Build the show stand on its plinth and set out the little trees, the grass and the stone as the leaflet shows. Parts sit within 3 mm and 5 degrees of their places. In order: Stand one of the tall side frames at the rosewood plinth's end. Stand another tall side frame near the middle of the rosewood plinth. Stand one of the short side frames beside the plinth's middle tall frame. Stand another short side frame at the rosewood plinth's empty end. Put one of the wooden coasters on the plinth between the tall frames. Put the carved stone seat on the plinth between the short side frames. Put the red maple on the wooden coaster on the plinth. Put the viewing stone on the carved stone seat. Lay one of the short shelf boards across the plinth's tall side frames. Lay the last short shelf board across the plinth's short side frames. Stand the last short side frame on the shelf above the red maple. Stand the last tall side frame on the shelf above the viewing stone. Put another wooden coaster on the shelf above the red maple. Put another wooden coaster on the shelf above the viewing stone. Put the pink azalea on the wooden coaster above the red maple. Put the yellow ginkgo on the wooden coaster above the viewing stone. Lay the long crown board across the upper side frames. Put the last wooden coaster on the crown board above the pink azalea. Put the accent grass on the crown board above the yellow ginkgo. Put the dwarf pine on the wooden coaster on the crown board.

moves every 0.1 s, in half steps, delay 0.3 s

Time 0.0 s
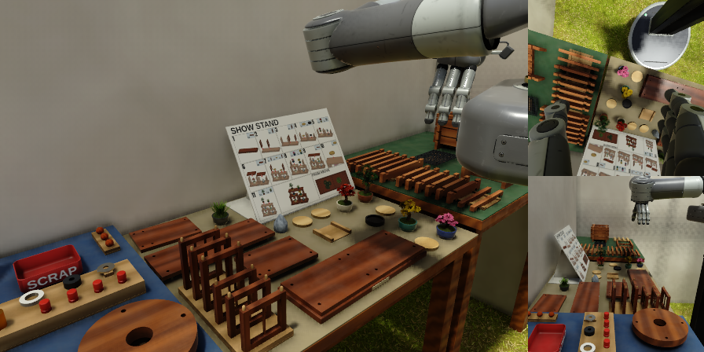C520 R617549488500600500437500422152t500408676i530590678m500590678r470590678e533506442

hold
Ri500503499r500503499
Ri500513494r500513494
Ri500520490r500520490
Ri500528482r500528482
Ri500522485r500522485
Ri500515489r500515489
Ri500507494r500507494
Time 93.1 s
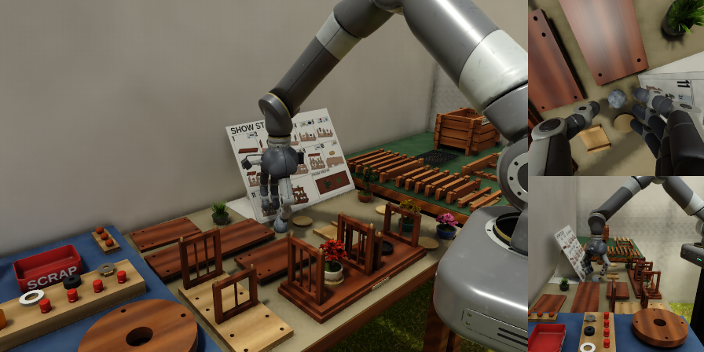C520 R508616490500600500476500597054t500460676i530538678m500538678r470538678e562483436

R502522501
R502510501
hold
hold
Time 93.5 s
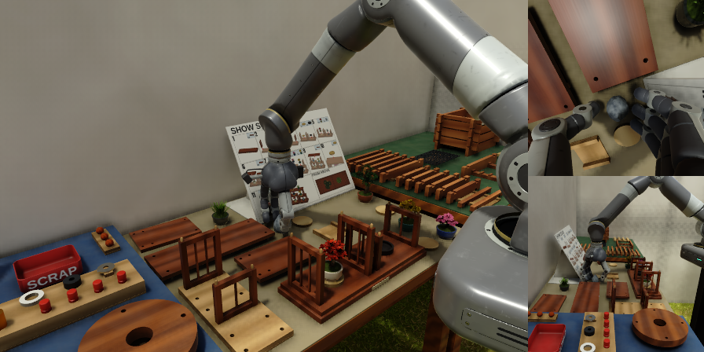C520 R508624490500600500476500597054t500460676i530538678m500538678r470538678e560488439

Rt500504500i500496500m500496500r500496500
Rt500512500i500488500m500488500r500488500
Ri500488500m500488500r500488500
Rt500502500i500499500m500499500r500499500
Rt500510498i500495499m500494499r500495499
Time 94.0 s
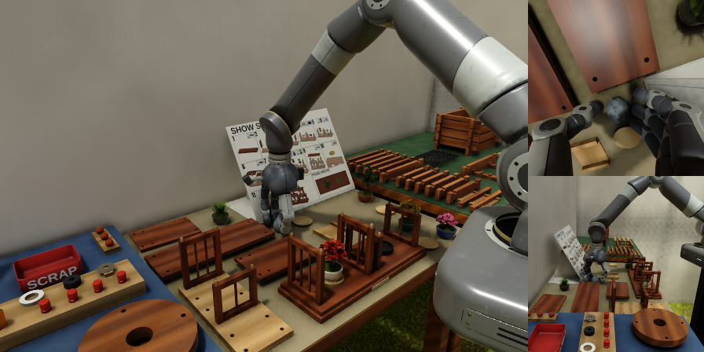C520 R508624490500600500476500597048t500463676i530534678m500534678r470534678e560488439

Rt500517494i500492497m500490497r500492497
Rt500525491i500487496m500486496r500486496
Rt500521492m500485496r500490497
Rt500517494i500494499m500482495r500494499
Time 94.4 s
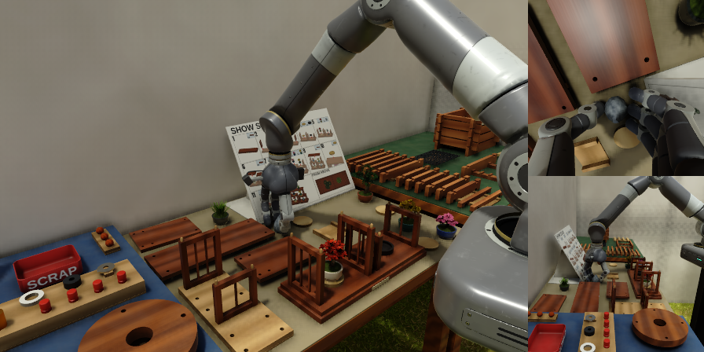C520 R508624489500600500476500597034t500472675i530526677m500529678r470526677e560488439

R500498500t500512496m500480495r500498500
R500494500t500509498i500500501m500483496r500501501
R500484500t500506498i500502501m500484496r500502501
R501472498t500505499i500504502m500485497r500503502e514486496
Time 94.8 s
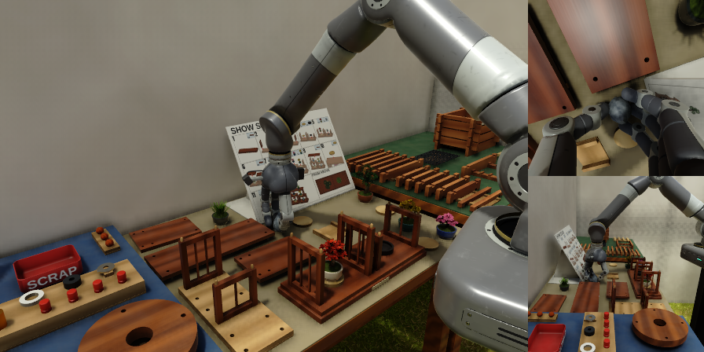C520 R508624489500600500476500597033t500477673i530516675m500533679r470516675e560488439

R508458494500498500500t500503499m500486497r500504501
R523450487500496500500t500502500i500504501m500487497
R549446468500490500500m500489498r500503501
R571448452498486499500t500503500m500488497r500502501
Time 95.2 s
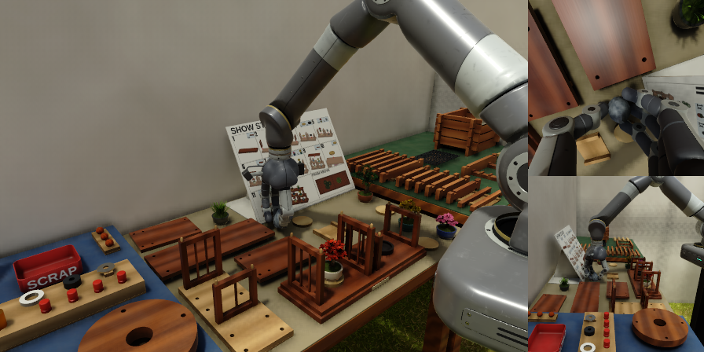C520 R509619489500600500475500597034t500475675i530519676m500532679r470519676e562484437

R584450446498482499500t500505499m500487497
R586450445498482499500m500488497
R589450443498482499500m500491498
R589450443498482499500t500505499i500500501
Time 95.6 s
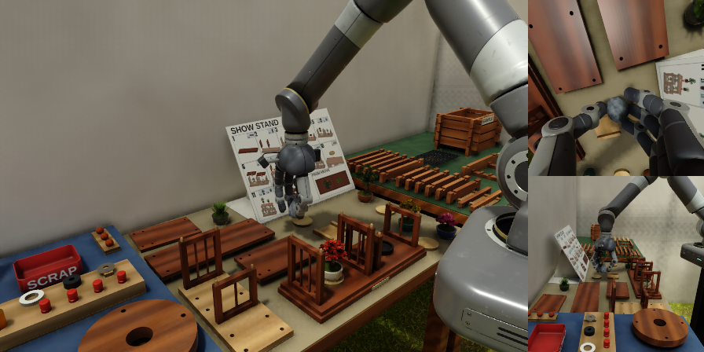C520 R523607480500600501466499594034t500473676i530522677m500530679r470522677e573471427

R589456443498482499500
R589468441498482499500t500504499i500501501
R591498442498482499500r500501500
R591524442499482497500t500504499m500492498
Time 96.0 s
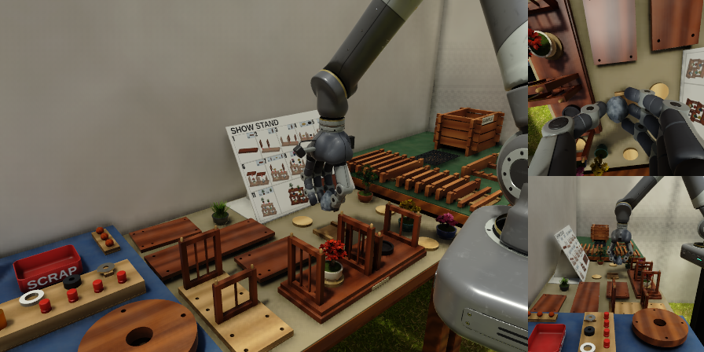C520 R543597468499600501453499588034t500472676i530522677m500530679r470522677e586458411

R583536448499484497500t500503499i500501500
R568538453498486499500
R543542472498490499500
R516542489t500504499m500491498
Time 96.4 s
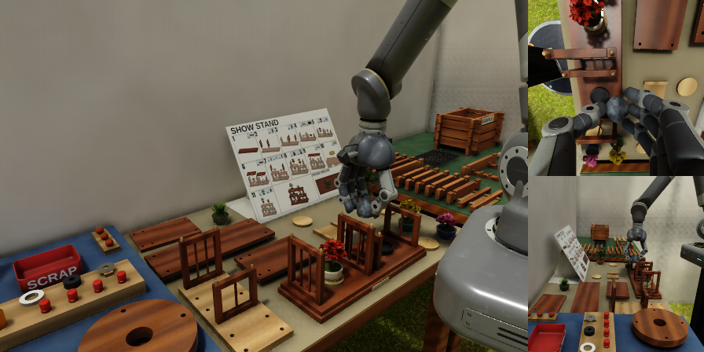C520 R562600455499600501442499581035t500472676i530523678m500530679r470522677e593454400

R503532499t500505499
R500520500
R501510498
R500504500
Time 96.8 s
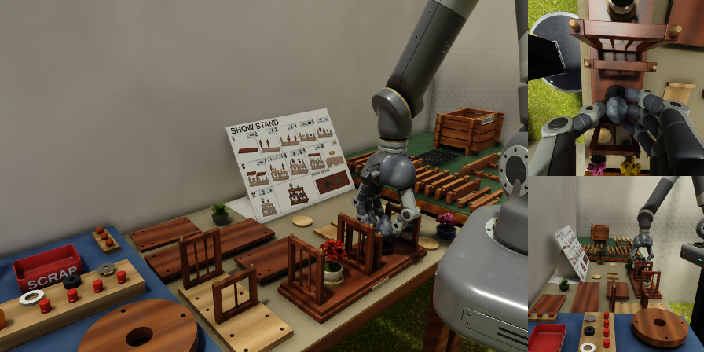C520 R568609451499600500438500579034t500471676i530523678m500529679r470522677e593455405

hold
R500500500
R500500500
hold
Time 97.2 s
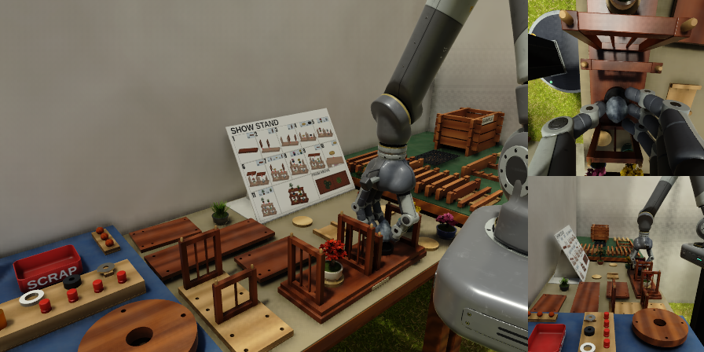C520 R568610451500600500438500579034t500471676i530523678m500529679r470523677e593456407

R500500500
R500510500
R498518499
R497520501e499510521
R499516502501500498500m500493498e500508519
R502510501e498506512
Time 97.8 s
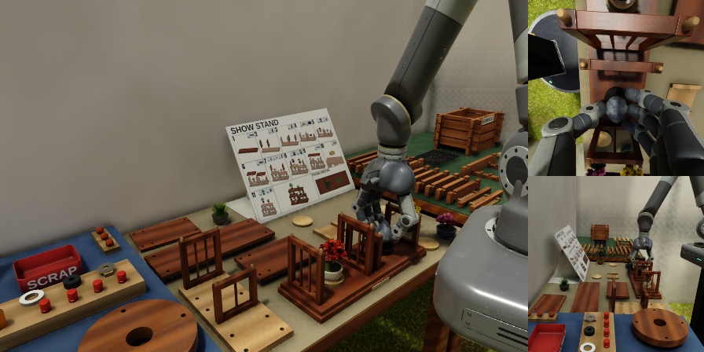C520 R568612451500600500438500579034t500471676i530523678m500529679r470523677e592457409

R501510498
R500510500
R500508500
hold
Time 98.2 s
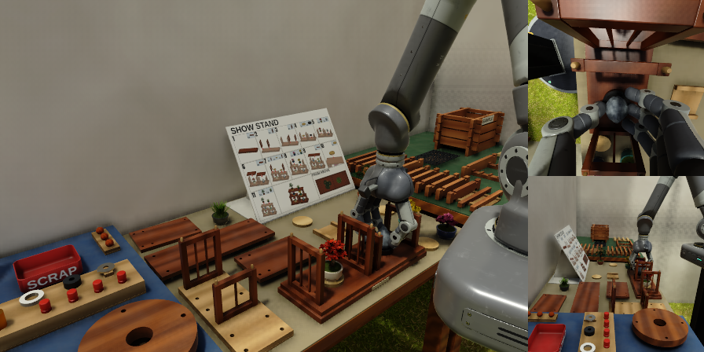C520 R568615451500600500438500579034t500471676i530523678m500529679r470523677e592459413

hold
hold
Rt500503499m500494499
Rt500501500m500498500
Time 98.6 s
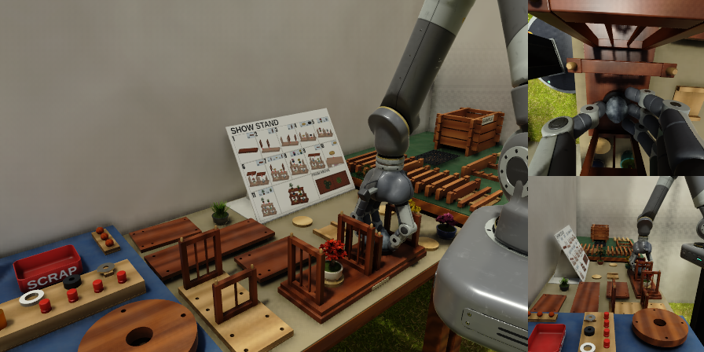C520 R568616451500600500438500579035t500471676i530523678m500530679r470523677e591459414

Rt500499500i500501500m500501500r500501500
Rt500498500i500503500m500502500r500503500
Rt500496500i500504500m500503500r500504500
Rt500495500i500505500m500504500r500505500
Rt500489499i500513500m500511499r500513500
Rt500482499i500520500m500517499r500521501
Rt500476499i500525500m500523499r500526501
Rt500473499i500528500m500526499r500528500
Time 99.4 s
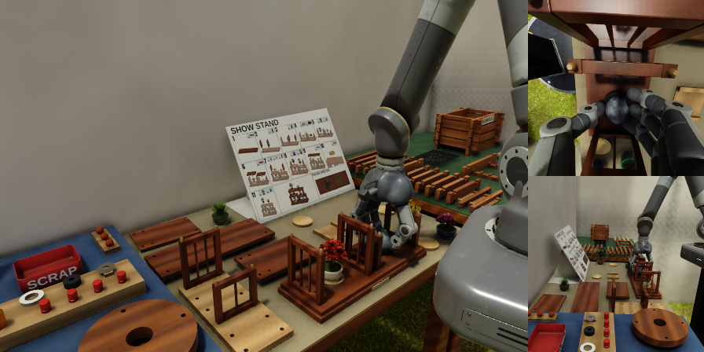C520 R568617451500600500438500579043t500467677i530528678m500534679r470527677e591459414

Rt500475500i500527500m500525500r500527500
Rt500481500m500516500
Rt500487500m500507500
Rt500493500
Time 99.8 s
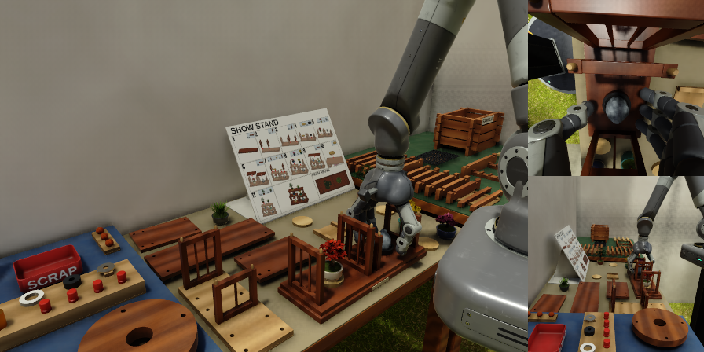C520 R568617451500600500438500579094t500443676i530557678m500560678r470556678e591459414

Rt500497500
Ri500501500
hold
hold
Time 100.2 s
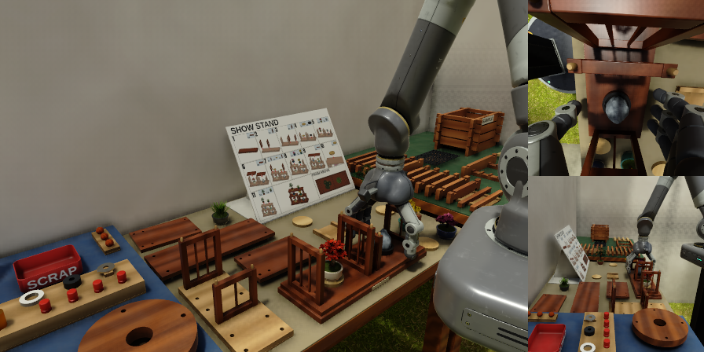C520 R568617451500600500438500579120t500428676i530570678m500571679r470570678e591459414

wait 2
R500496500
R500482500
R498464499
R489440501
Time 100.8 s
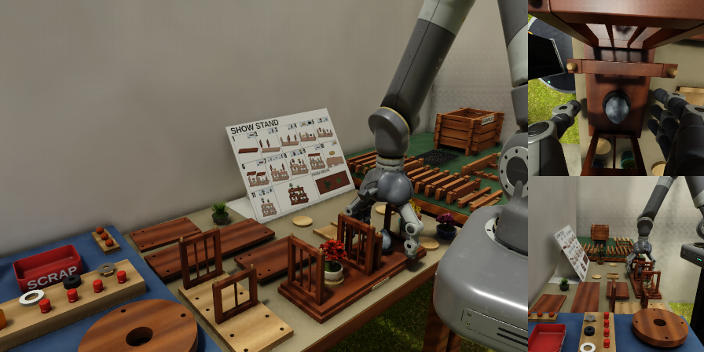C520 R568616451500600500438500579120t500427676i530571678m500571679r470570678e592459413

R475422500
R452412499500502500500
R429408497
R412410498497502501500
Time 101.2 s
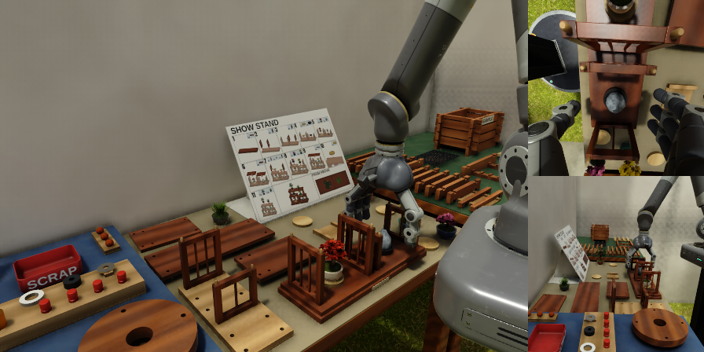C520 R565604451500600501438500579120t500427676i530571678m500571678r470571678e593454401

R404422497497502501500
R392450500
R380480498498502499500
R379512497498504499500
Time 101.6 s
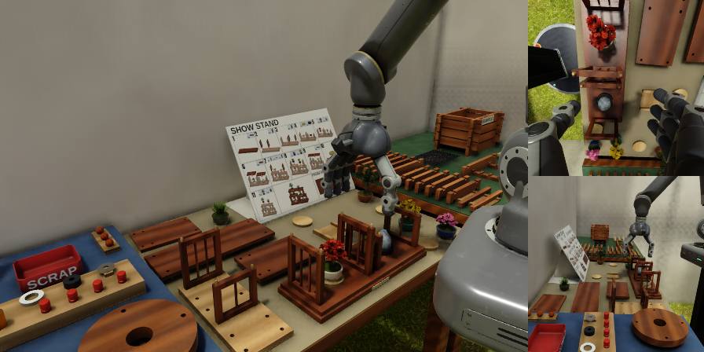C520 R547585451500600501440499580121t500427676i530571678m500571678r470571678e591451390

R386536495499504502500
R400562496
R417584497
R435596499501502503500e440550573
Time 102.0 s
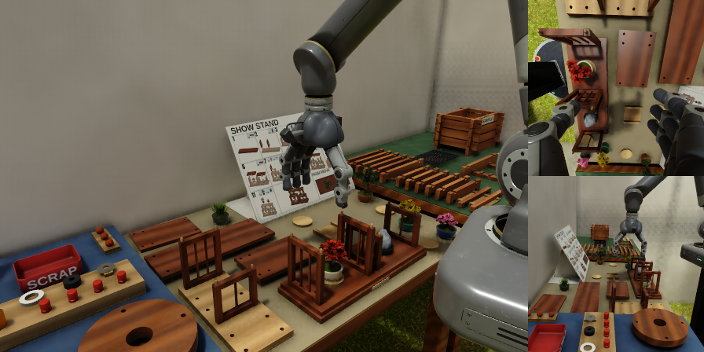C520 R522586450501600499442501581121t500427676i530571678m500571678r470571678e583456402

R450594498
R469576498
R484558499
R494538500
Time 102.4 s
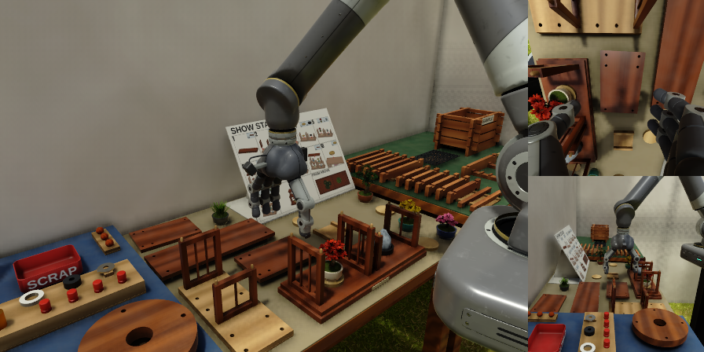C520 R506605449501600499443501582121t500427676i530571678m500571678r470571678e569467418

R499522502
R502510501
R500506500
hold
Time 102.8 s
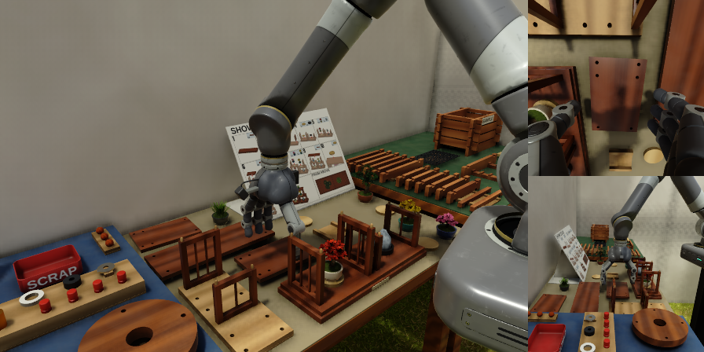C520 R504615449500600500443500582121t500427676i530571678m500571678r470571678e564471422

hold
hold
R500514500
R497528501501498498500
R497530501
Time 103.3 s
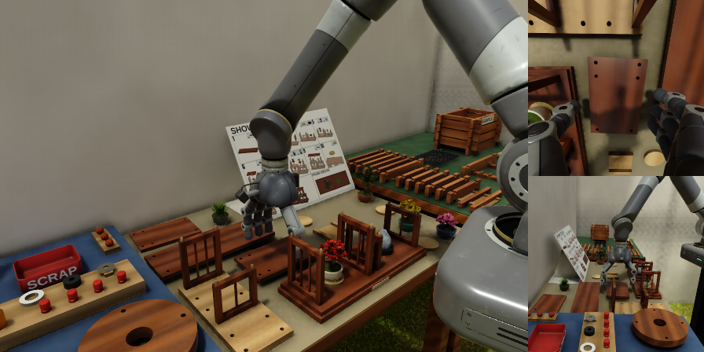C520 R504615449500600500443500582121t500427676i530571678m500571678r470571678e563472423

R500522500
R500518500
R500518500
R500516500
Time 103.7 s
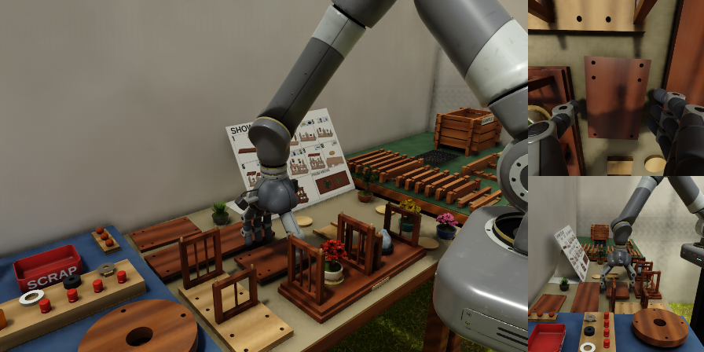C520 R504621450501600500442500581121t500427676i530571678m500571678r470571678e560475425

R500512500
hold
R500502500
hold
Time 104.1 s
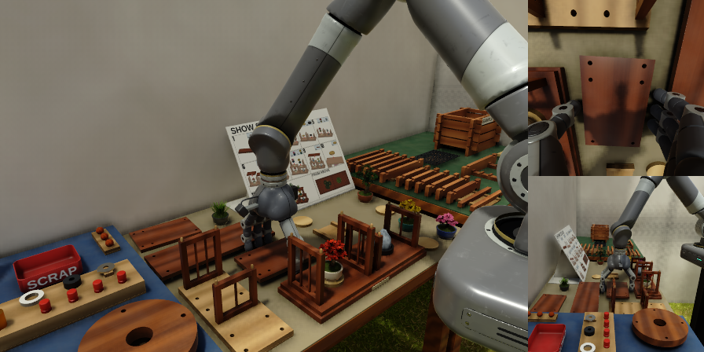C520 R504624450501600500442500581121t500427676i530571678m500571678r470571678e558477426

hold
Rt500509500i500492500m500493500r500492500
Rt500512500i500488500m500489500r500489500
Ri500488500m500489500r500489500
Rt500496500i500490500m500489500r500490500
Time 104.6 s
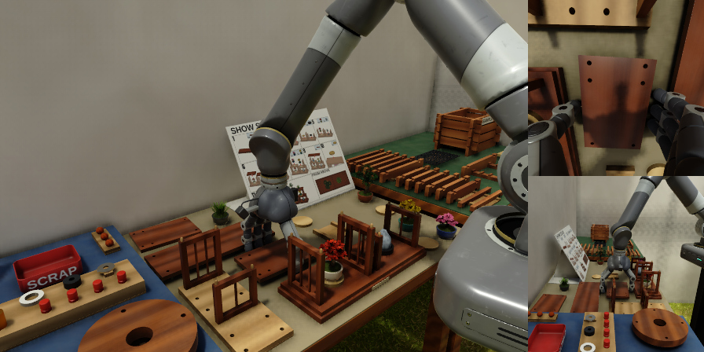C520 R504625450500600500442500581118t500428676i530570678m500570678r470569678e558477426

Rt500505501i500496500m500498500r500497500
Rt500517501i500493501m500495501r500494501
Rt500530500i500492501m500493501r500492501
Ri500490500r500491500
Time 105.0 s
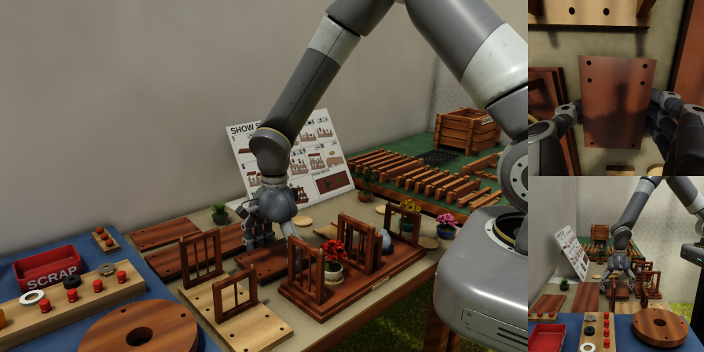C520 R504625450500600500442500581107t500429676i530560678m500560678r470560678e558477426

R500500500t500529498i500484499m500485499r500484499
R500498500i500483499
R500490500i500483500
R500476500t500528499
R503458499
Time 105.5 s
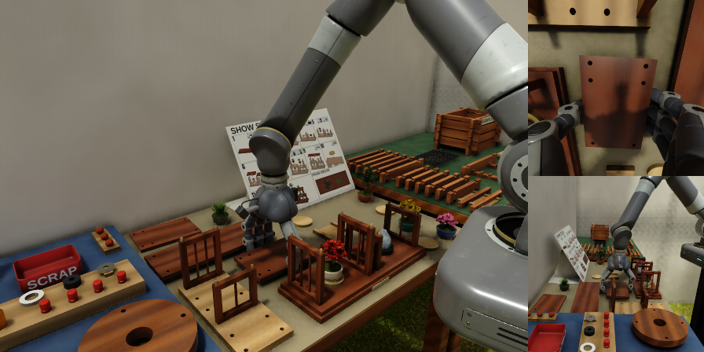C520 R504625450501600500442500581104t500435676i530562678m500562678r470562678e558477426

R506438496
R511416491
R517396487e560448453
R525386481498498499500e566446442
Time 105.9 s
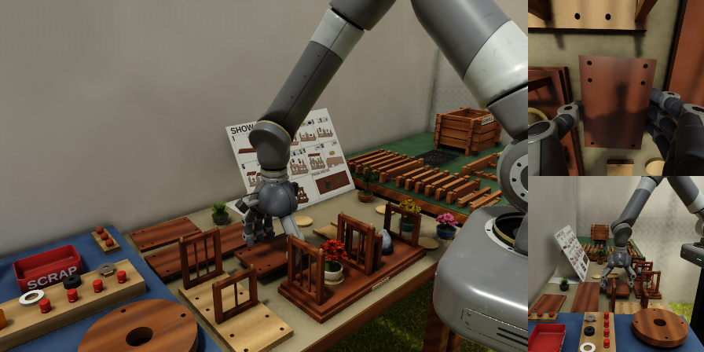C520 R504618449500600500442500581104t500434676i530561678m500561678r470561678e563471422

R528382480
R538404468498498499500
R559446450498496499500
R568480447498496499500
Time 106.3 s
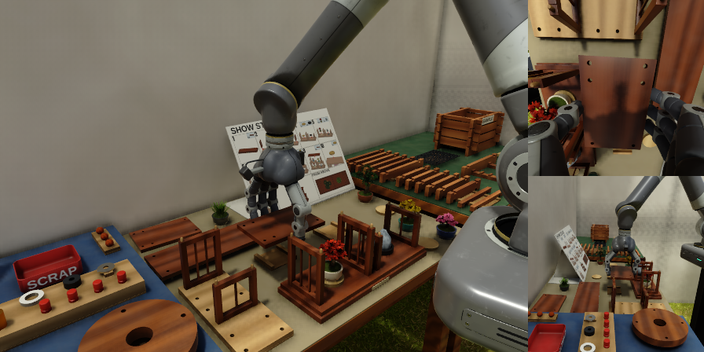C520 R508595446500600501441499581104t500434676i530561678m500561678r470561678e576459408

R558498454498496499500
R540506469
R525506483
R514502490
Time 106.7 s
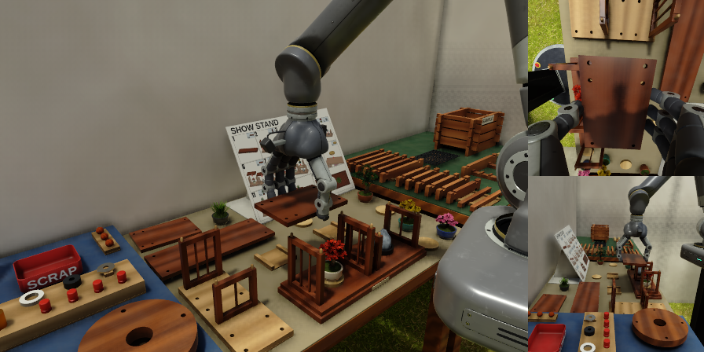C520 R521585436499600501439499579104t500434676i530561678m500561678r470561678e585452392

R508500494
R503500497
hold
hold
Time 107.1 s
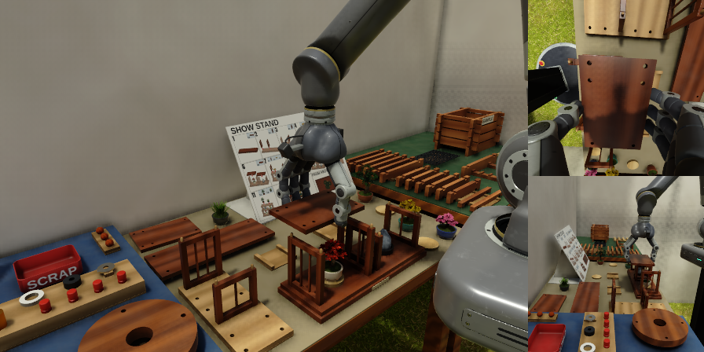C520 R526586432499600500439500579104t500434676i530561678m500561678r470561678e587452389

hold
R510500491500498500500
R518504479
R523508468499500497500
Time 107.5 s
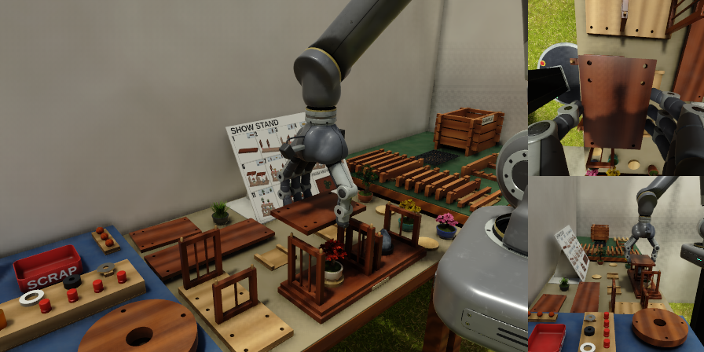C520 R526586432500600500439500579104t500434676i530561678m500561678r470561678e587452389

R527512465499498497500
R520514473
R511514485
R504512495
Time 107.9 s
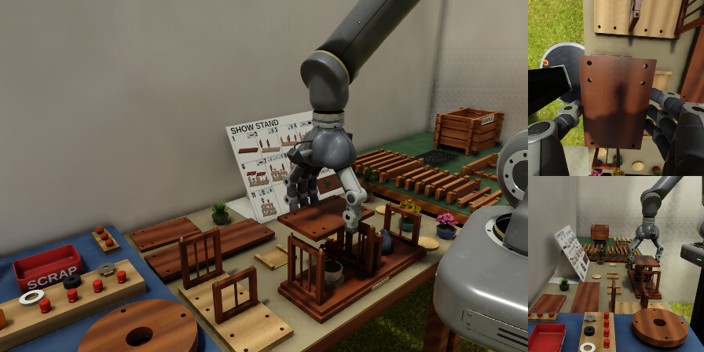C520 R531588426501600499438501578104t500434676i530561678m500561678r470561678e588451384

R503510499
R500510500
R500508500
R500506500
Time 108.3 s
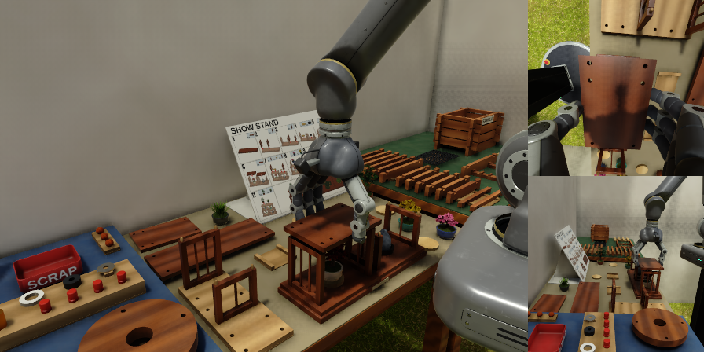C520 R532591424501600499437501578104t500434676i530561678m500561678r470561678e588451384

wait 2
R500492500
R499480504
R488474517
R478476528
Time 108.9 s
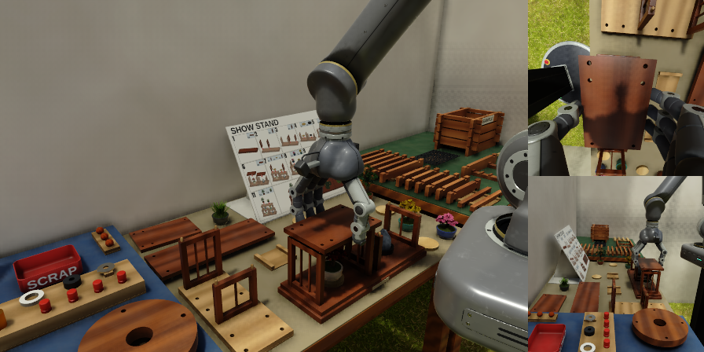C520 R532591424501600499437501578104t500434676i530561678m500561678r470561678e588451384

R475486532
R479494525
R489498515
R492500510
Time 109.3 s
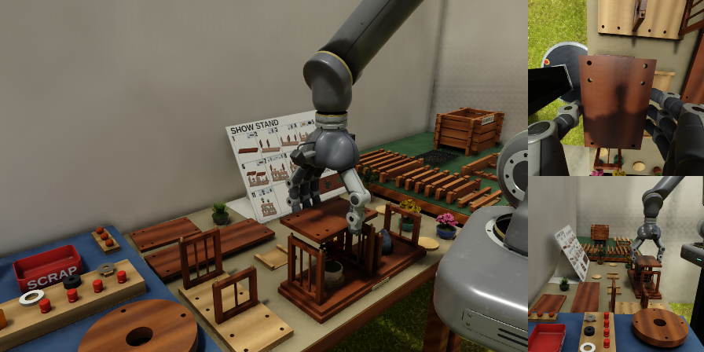C520 R529586428501600499437501578104t500434676i530561678m500561678r470561678e587451386

R496500507
R497498503
hold
R499498502
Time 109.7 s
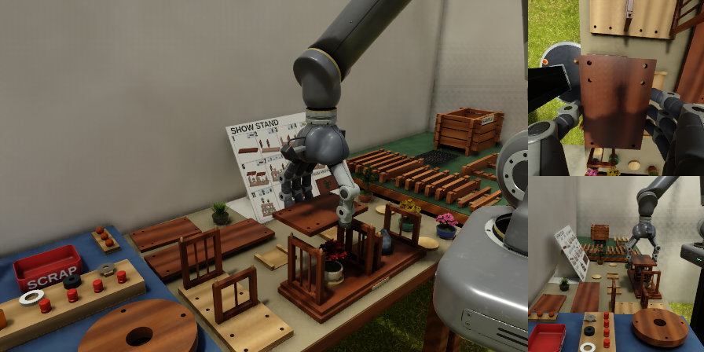C520 R526586431501600499437501578104t500434676i530561678m500561678r470561678e586452389

hold
hold
hold
R508502490
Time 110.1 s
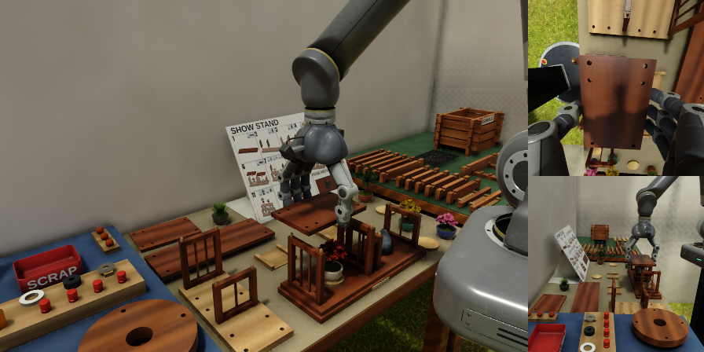C520 R526586432501600499437501578104t500434676i530561678m500561678r470561678e586452389

R516504478
R523508470
R526512467500502500500
R520514477
R511512487
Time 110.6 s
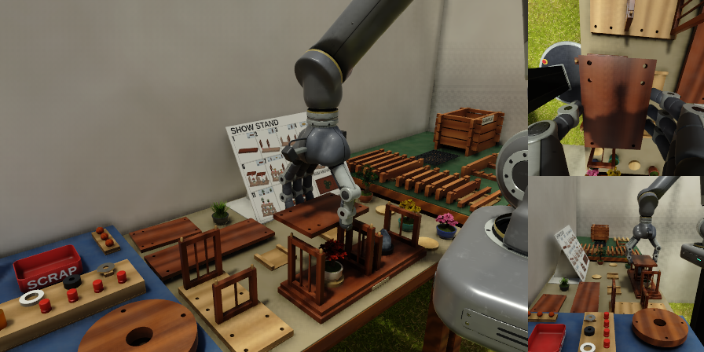C520 R528587429501600499437501578104t500434676i530561678m500561678r470561678e587451386

R504512495
R503512499
R500510500
R500508500
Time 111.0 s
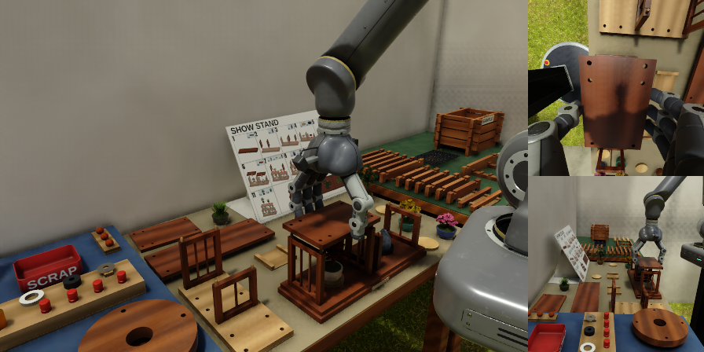C520 R532590424501600499438501579104t500434676i530561678m500561678r470561678e588451384

hold
R500500500
hold
hold
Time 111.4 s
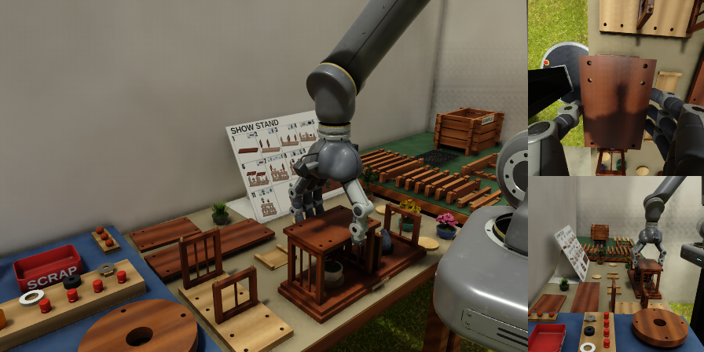C520 R532592424501600499438501578104t500434676i530561678m500561678r470561678e587451386

R500502500
R500506500
R500506500
R500504500
hold
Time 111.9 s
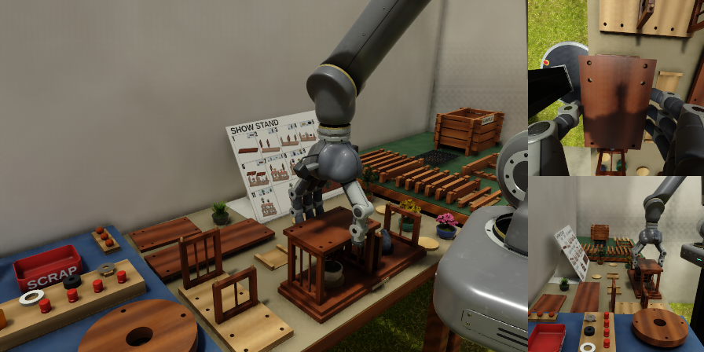C520 R532593424501600499438501578104t500434676i530561678m500561678r470561678e587451387

hold
R500504500t500514500i500492500m500493500r500493500
Rt500501500i500500501m500500501r500500501
Rt500499500i500502500m500502500r500501500
Rt500498500i500503500m500503500r500503500
Rt500497500i500503500m500503500r500503500
Rt500493500i500507500m500507500r500508500
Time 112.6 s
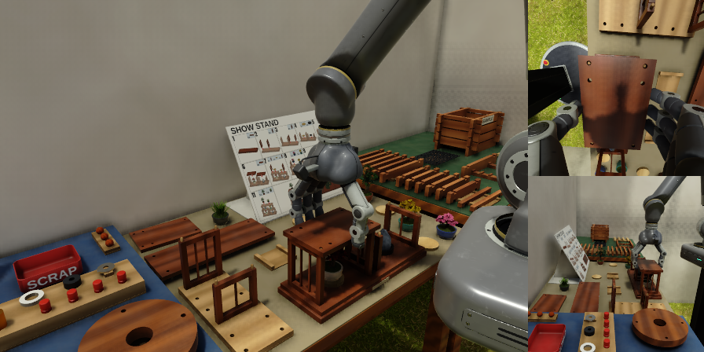C520 R532593424501600499438501578107t500432676i530563678m500563678r470562678e587451387

Rt500493500i500507500m500507500r500508500
Rt500496500
Rt500499500r500502500
Rt500501500
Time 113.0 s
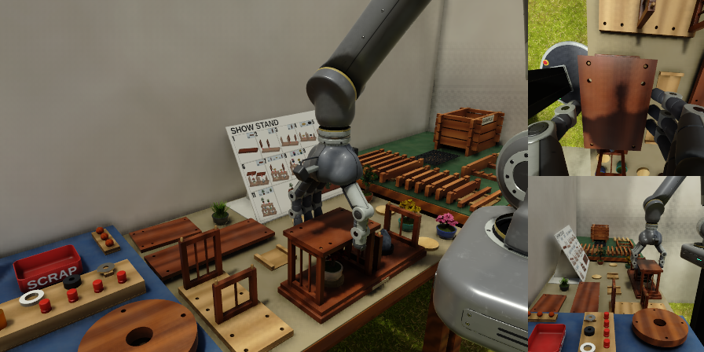C520 R532594424501600499438501578119t500427676i530569678m500568678r470569678e586451388

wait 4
R500494500
R500484500
R500472500
R500462500
